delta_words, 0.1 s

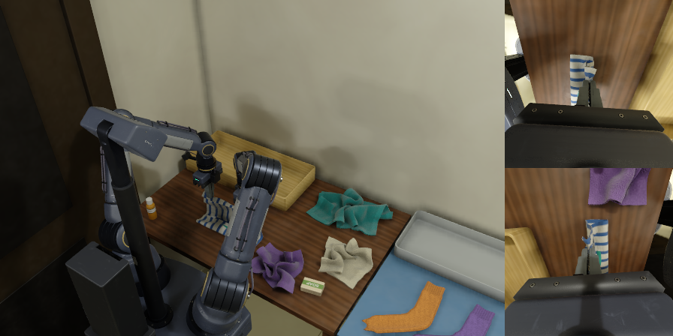R -74 1260 1328, 0 100 0, -57 0 -82, 2. L -218 1257 1427, -1 100 -1, 58 1 82, 2. Base. Camera 1376, -3 63 78, 100 5 0

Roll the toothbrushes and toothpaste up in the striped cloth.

R up 1 near 1 tipaway 0 close 2 L up 1 close 2 B500500500
